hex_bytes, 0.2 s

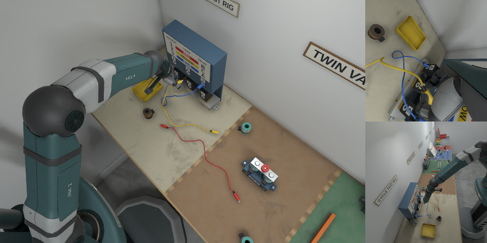R -79 744 539, 54 83 -10, -39 35 85, 1, tips 18 35 105, 19 57 107, 7 45 62. Camera 1803, -7 89 45, 100 8 0

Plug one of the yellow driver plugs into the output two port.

8129A58FD81080C761FFF800800800800800800800800800
